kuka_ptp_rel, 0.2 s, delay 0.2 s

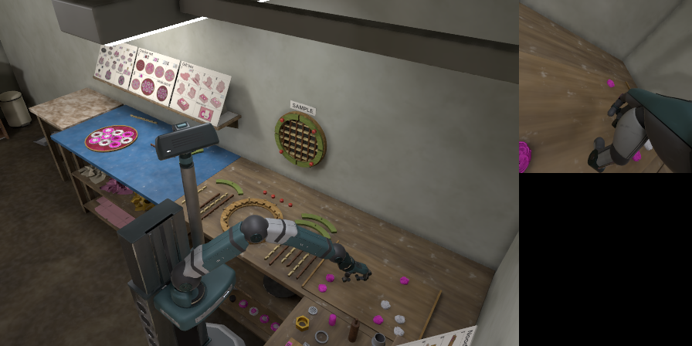R joints -46 45 80 19 0, 533 505 74, 0 0 -100, 70 71 0, 30, tips 16 16 107, 16 78 108, 6 43 74. Torso joints 514. Base. Camera 865 -540 1393, -51 63 -59, 78 63 -1

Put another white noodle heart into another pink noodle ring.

PTP_REL {A1 2.15, A2 6.45, A3 -11.17, A4 4.60, A5 0.00}
